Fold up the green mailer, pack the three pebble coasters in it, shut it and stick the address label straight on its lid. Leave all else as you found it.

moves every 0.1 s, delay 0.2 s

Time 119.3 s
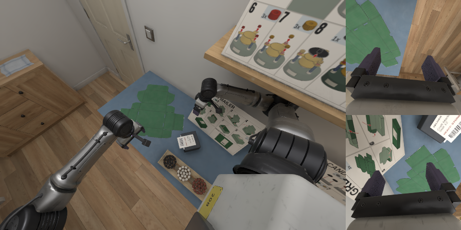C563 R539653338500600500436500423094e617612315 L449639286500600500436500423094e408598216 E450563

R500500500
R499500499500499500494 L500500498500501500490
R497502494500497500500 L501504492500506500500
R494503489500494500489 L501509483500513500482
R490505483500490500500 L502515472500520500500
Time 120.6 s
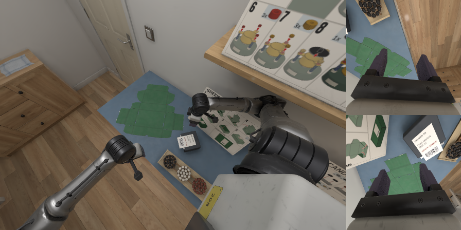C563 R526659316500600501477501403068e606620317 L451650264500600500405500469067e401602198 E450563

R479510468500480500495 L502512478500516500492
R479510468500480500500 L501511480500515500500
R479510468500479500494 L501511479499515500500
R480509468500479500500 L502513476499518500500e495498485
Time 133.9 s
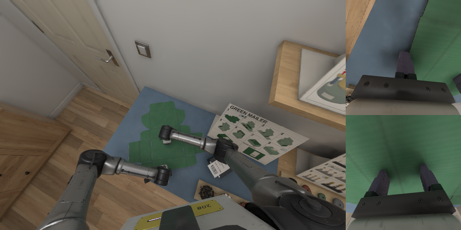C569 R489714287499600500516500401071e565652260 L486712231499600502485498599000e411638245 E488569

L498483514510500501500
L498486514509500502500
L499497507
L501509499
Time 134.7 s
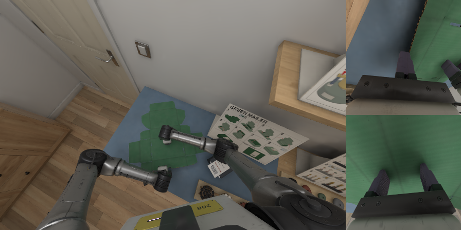C569 R489714286500600500516500401070e565652260 L486708232497598519485480597000e413640243 E488569

L499512504505500501500e505502500
L498504509504500501500
L499494512507500501500
L498488515511500502500
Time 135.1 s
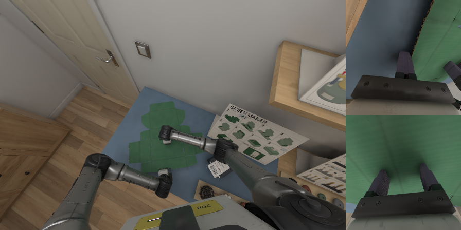C569 R489714286499600500516500401070e565652260 L486714232495596529486471595000e415642242 E488569

L498484519511500501500
L497482522507500501500
L497481527
L496484531e493484518
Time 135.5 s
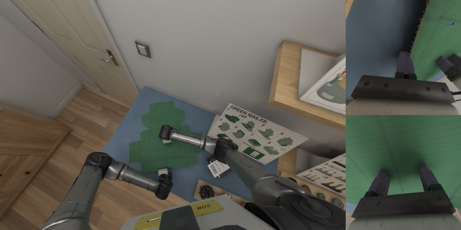C569 R489714287499600500516500401070e565652260 L486708236494592539486460591000e414640243 E488569

L496489530499500500500e492483518
L496495529496500499500e491483515
L496502528494500499500e492485512
L496508526494500499500e494488510
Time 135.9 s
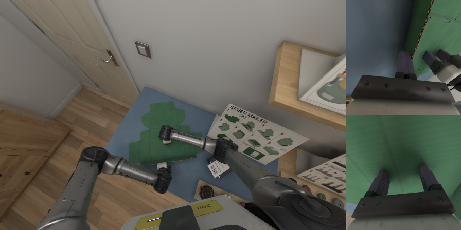C569 R489714286500600500516500401070e565652260 L484702247494592539486460591000e411634250 E488569

L496511521496500499500e497492508
L497512516497500500500e499495505
L497513512498500500500
L498513509498500500500
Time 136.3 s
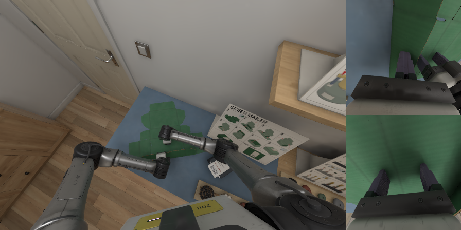C569 R489714286499600500516500401070e565652260 L483705257495594533486467593000e410630253 E488569

L498511507
hold
hold
hold
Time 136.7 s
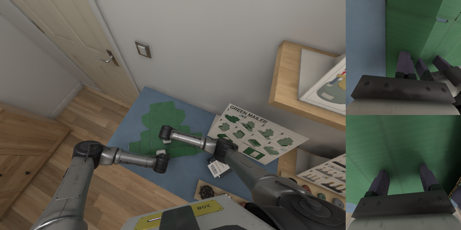C569 R489714287500600500516500401070e565652260 L482708259496595530486470594000e410630253 E488569

hold
hold
hold
hold
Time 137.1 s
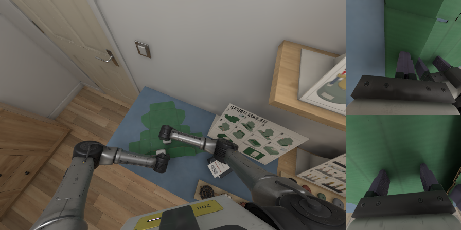C569 R489714286500600500516500401070e565652260 L482708260496595530486469594000e410630253 E488569

hold
L499504502
L499497500499499500500
L499488497498500500500
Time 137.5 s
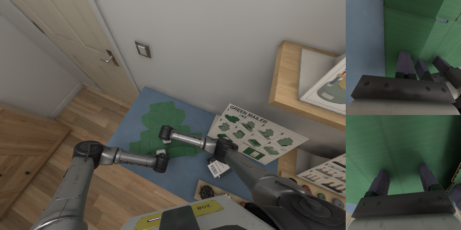C569 R489714286500600500516500401070e565652260 L482708260495595530486469594000e410630253 E488569

L500481492496500500500
L501476486494500499500
L499472481492500499500e491489505
L496471479491500499500e489487505
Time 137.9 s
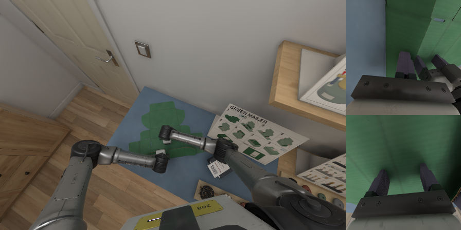C569 R489714286499600500516500401070e565652260 L482702258496596526486474595000e408628254 E488569

L496474481492500499500
R505515495 L495480485494499499510
R504512496 L490489494496494499500
R503507497 L482497503496488499518
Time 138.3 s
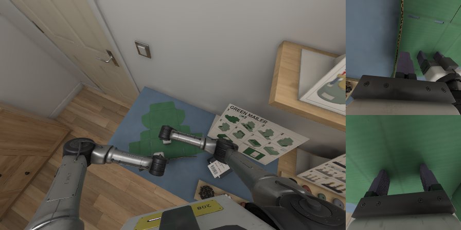C569 R489714286499600500516500401070e565652260 L481691251497599516485484598000e403624255 E488569

R502500499 L470500511495481498500
R502493502 L462500517495475497519
R500485508 L457499523495470497500
R499481516 L457500530494468497505e468480480
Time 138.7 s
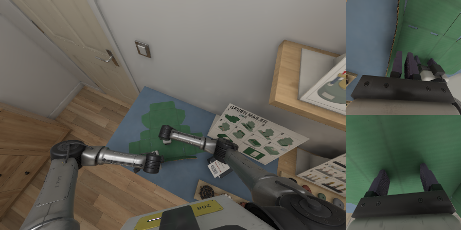C569 R490713286500600500515500401071e566652261 L471689253497600509465491593019e392619249 E488569

R503484522 L463501538495469497500e477482488
R507490527 L471502545497470497505e488488495
R511496529 L481504549498472497500e498495502
R511497530 L487504552499474498505e505498508
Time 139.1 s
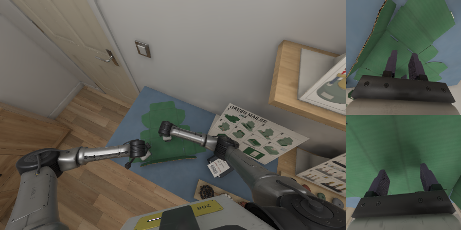C569 R490707293500600500515500401071e566650265 L454689267500600500427500569033e382613243 E488569

R511498530 L490504554500476498500e511501513
R511498531 L491504555500477498507
R511499530 L491505554500477498500
R510498530 L492505554500477498500
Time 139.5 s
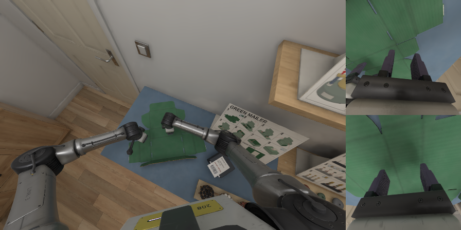C569 R495705306500600500515500401071e567646271 L449690289504600499407504537043e385613247 E488569

R510499527 L492505554500476498500
R509500525 L492507553500477498500
R508503521 L493516545500481498500e528507519
R505506516 L494526534500486499500
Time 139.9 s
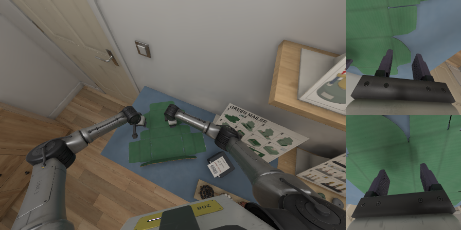C569 R499705318500600500515500401071e567642276 L445692312507600500400507503046e394615255 E488569

R503509509 L496528520500492500500
R502508505 L499525508
R501505502 L500515502
hold
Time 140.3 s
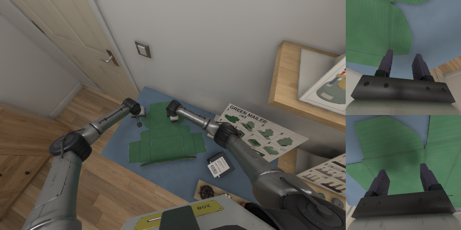C569 R501707324500600500515500401071e565641277 L443702324509600501402509485046e405620259 E488569

hold
hold
hold
hold
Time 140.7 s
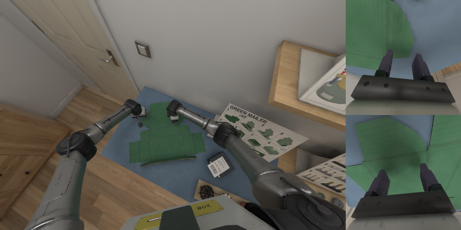C569 R501708324500600500515500401071e564641277 L443704325508600501401508486046e406620259 E488569

L500501501
hold
L500501501
hold
hold
